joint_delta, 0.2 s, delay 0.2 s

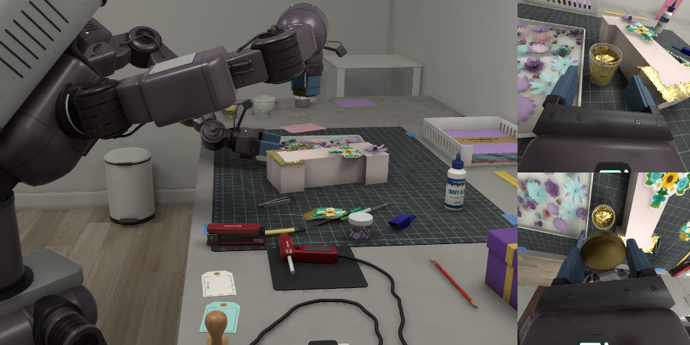R joints -33 135 91 80 105 -96 -125, 790 -335 227, 0 1 -100, -38 -93 -1, 66. L joints 149 20 -121 91 -17 -48 -40, 744 -269 67, 59 -79 -15, -80 -60 0, 76. Torso joints 33. Camera -478 -1298 514, 71 63 -31, 66 -75 -1

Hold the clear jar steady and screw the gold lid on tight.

R490503514496495491119490
